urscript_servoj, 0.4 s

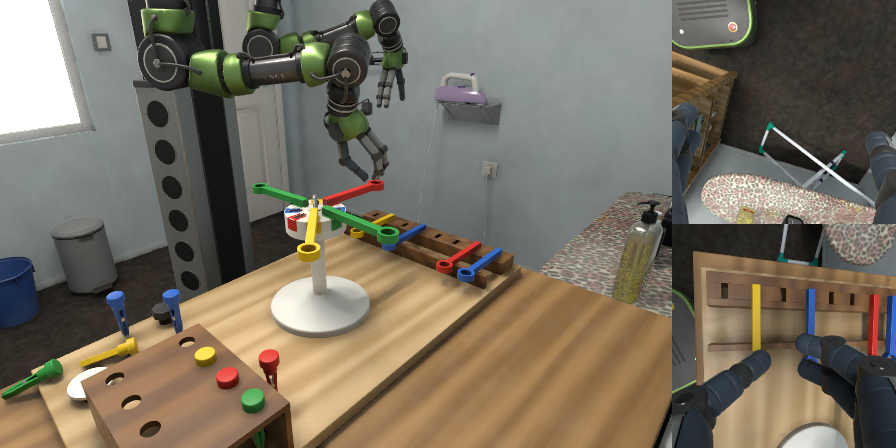R joints -9 -11 107 24 -109 24, 405 -111 179, 38 18 -91, 90 -31 31, 19, tips 0 -19 145, 12 17 147, -12 18 146. L joints 21 -19 126 -33 -85 -125, 329 382 260, 0 0 -100, 17 99 0, 126, tips 0 75 145, 12 -74 147, -12 -74 147. Torso joints 842. Base. Camera 655 -944 449, -34 85 -41, 93 36 -3
servoj([-0.1528, -0.1983, 1.8654, 0.4134, -1.8962, 0.4232]) # right
rq_move(216) # right
set_thumb([0.000, -0.019, 0.145]) # right
set_index([0.012, 0.017, 0.147]) # right
set_middle([-0.012, 0.018, 0.146]) # right
servoj([0.3713, -0.3264, 2.2039, -0.5839, -1.4856, -2.1766]) # left
rq_move(0) # left
set_thumb([0.000, 0.075, 0.145]) # left
set_index([0.012, -0.074, 0.147]) # left
set_middle([-0.012, -0.074, 0.147]) # left
set_torso([0.842])
set_base([0.000, 0.000, 0.0000])

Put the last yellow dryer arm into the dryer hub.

servoj([-0.2349, 0.0719, 1.3170, 0.5060, -1.8724, 0.6567]) # right
set_thumb([0.000, -0.019, 0.146]) # right
servoj([0.3725, -0.3283, 2.2059, -0.5829, -1.4846, -2.1771]) # left
set_base([0.000, 0.000, 0.0002])
